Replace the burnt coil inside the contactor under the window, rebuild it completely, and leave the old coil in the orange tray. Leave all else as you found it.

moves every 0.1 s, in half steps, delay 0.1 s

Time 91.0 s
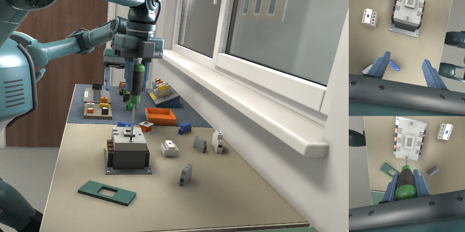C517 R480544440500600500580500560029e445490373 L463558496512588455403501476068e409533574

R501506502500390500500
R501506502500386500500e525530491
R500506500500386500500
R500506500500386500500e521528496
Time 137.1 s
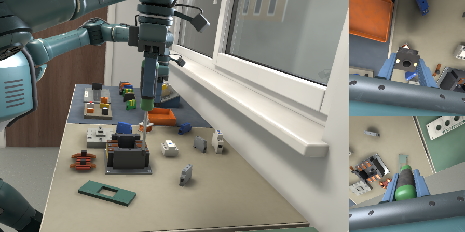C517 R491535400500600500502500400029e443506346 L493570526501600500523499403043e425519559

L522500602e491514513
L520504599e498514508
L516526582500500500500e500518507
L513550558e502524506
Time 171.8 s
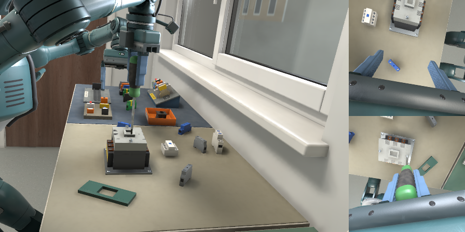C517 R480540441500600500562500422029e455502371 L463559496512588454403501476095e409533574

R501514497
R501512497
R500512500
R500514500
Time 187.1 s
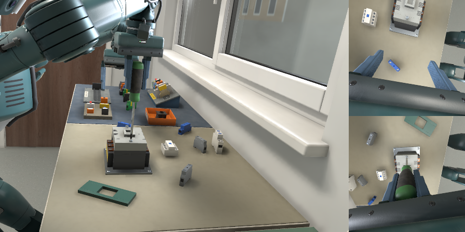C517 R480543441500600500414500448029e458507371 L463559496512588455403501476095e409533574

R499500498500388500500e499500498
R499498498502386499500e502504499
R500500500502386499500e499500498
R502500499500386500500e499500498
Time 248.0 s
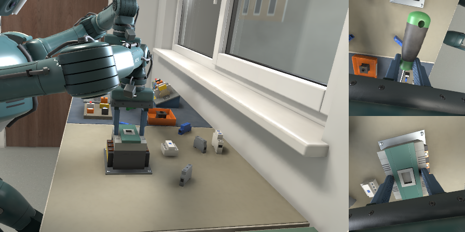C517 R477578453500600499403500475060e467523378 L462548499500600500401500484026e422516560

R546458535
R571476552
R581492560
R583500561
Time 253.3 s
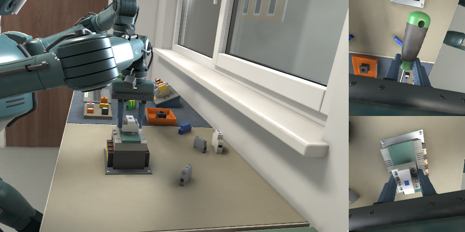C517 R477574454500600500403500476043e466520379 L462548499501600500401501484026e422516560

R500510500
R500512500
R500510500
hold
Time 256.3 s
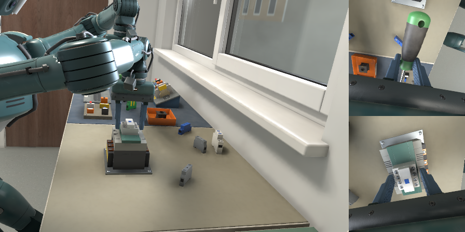C517 R477573453499600500403499476055e467521379 L463548499500600500402500479026e423516560

R501430468500512500500 L538514493500448500500e513490483
R504444443500520500500 L543516489502442499500
R504468420500530500500 L544514491502440499500
R505486407500536500500 L544516491500440500500
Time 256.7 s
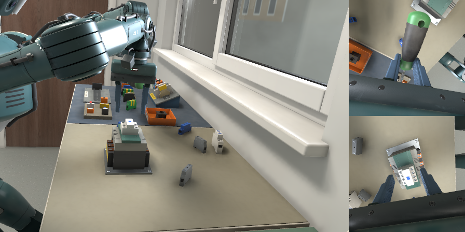C517 R477560444500600500401500487055e463515373 L471552498500600501419501442026e426515556

R506490404500536500500e464502416 L544516491500440500500
R505492414500532500500e463500431 L544516491501440497500
R504492431500526500500 L544516491501440497500
R502496454498518501500 L544516491500440500500e518492472
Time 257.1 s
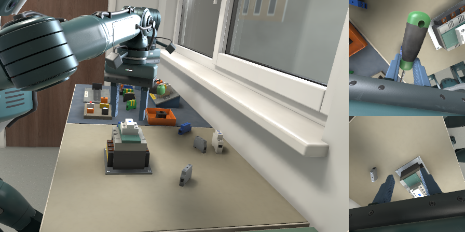C517 R479558425500600501401500513055e455516355 L481555496501600500453501412026e430514551

R502498480498508501500 L542516492500442500500
L541516493500442500500
L538522493500440500500
L533530493502444499500
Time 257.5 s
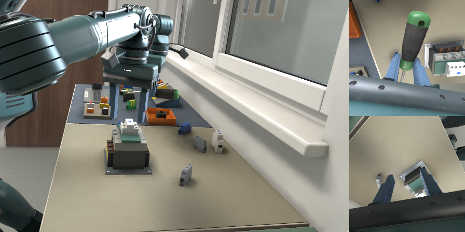C517 R479557420500600500402500519055e453516351 L491559494500600500497500400026e435514545

L532538494502452499500
L527558495499466498500e515520490
R500502500 L517582497e513530501
L507598500500498500500e513540506
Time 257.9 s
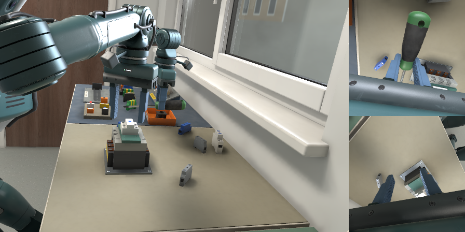C517 R479557420500600500402500519055e453516351 L497570493501600500528500404026e439517541

L503602501500500500500e513542506
L500594500e510540505
L499578498e508536505
L500558500e506524501
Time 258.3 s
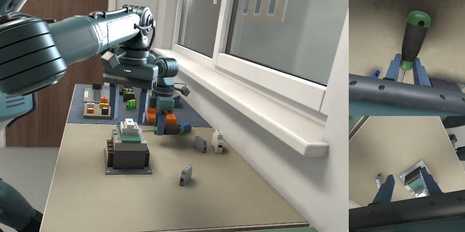C517 R479557420500600500402500519055e453516351 L498592493501600500529500404026e441526542

L500536500e504516500
L499518498
L500506500
R500500500
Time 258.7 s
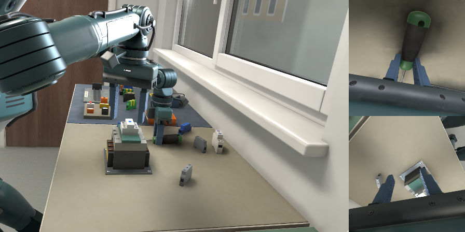C517 R479557420500600500402500519055e453516351 L498598493501600500528500404026e442530542

hold
hold
L500500500
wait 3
L500500500500500500520
hold
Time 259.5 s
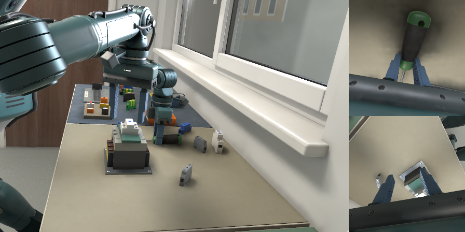C517 R479557420500600500402500519055e453516351 L498598493501600500528500404026e442530542

hold
hold
L500492500
L500468500
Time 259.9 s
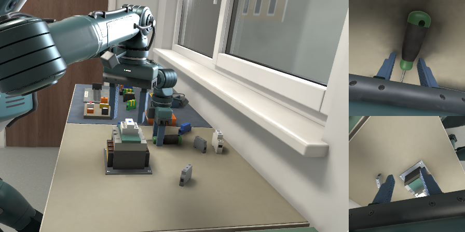C517 R479557420500600500402500519055e453516351 L498598493501600500528500404046e442530542

L500440500
L500416500
L497410502500504500500e487458499
L490424506500514500500e485462502
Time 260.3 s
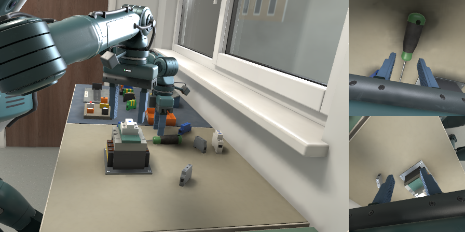C517 R479557420500600500402500519055e453516351 L498586493501600500529500404046e441525542

L485442510500522500500
L482456509500528500500
L480462510501534502500
L480466513501536502500
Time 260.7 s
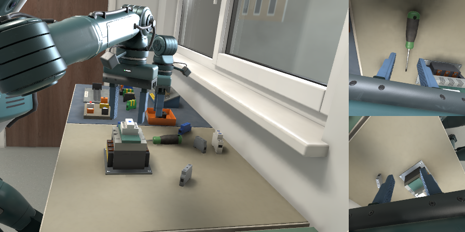C517 R479557420500600500402500519055e453516351 L495572495501600500514500401046e438519544

L480470513500532500500
L483476511500526500500
L488482507500518500500
hold
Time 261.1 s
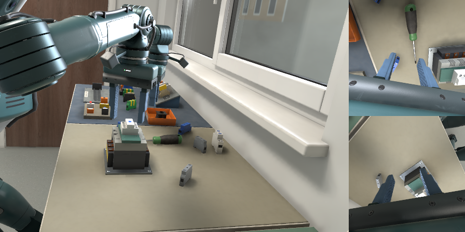C517 R479557420500600500402500519055e453516351 L490565497501600500489501401046e435517547

hold
hold
hold
L500500500
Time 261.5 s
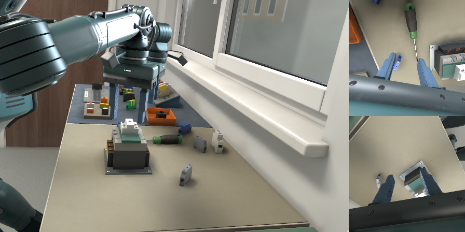C517 R479557420500600500402500519055e453516351 L490564497501600500486500401046e434517548

hold
hold
hold
hold
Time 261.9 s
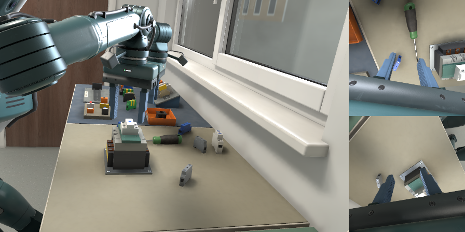C517 R479557420500600500402500519055e453516351 L490564497501600500486500401046e434517548

hold
hold
hold
hold
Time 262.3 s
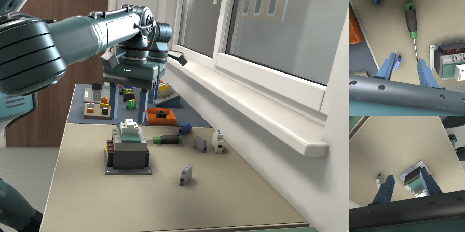C517 R479557420500600500402500519055e453516351 L490564497501600500486500401046e434517548

done
